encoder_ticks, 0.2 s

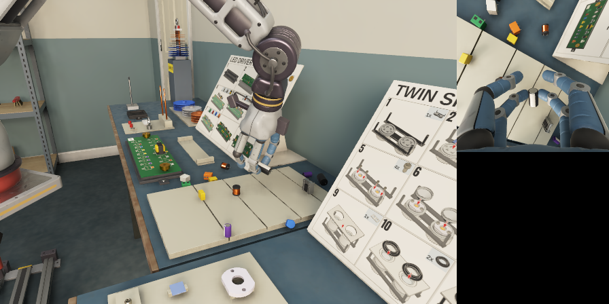R joints 72 42 91 22 56 -70, 560 -532 70, 26 21 -94, 94 -29 20, 31, tips 18 -23 146, 18 24 147, -18 15 147, -18 -15 146. Torso joints 361. Base. Camera -45 -692 339, 87 32 -37, 35 -94 0
2863,2521,3083,2301,2689,1255,31,18,-23,146,18,24,147,-18,15,147,-18,-15,146,361,0,0,2048

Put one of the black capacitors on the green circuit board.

2947,2542,3099,2466,2766,1203,31,18,-23,147,18,23,147,-18,5,144,-18,-4,143,361,0,0,2048
